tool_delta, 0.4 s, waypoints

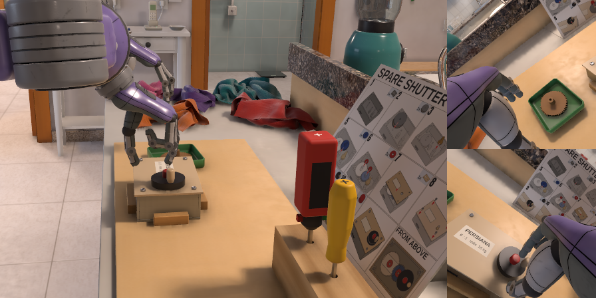R -110 328 872, 0 100 0, 98 0 20, 27, tips 15 16 125, 16 74 126, 6 44 74, -10 41 66. L -166 296 1164, 0 100 0, -98 0 -18, 85, tips 15 3 124, 21 -96 126, 4 -97 125, -12 -98 122. Base. Camera 445, 1 33 94, 100 -3 0

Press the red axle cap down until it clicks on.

R500500500500500500494t500506499i500495499m499500500r500500500 L500500500500500500499t500499500i499501500m500500500r500500500 B500500500
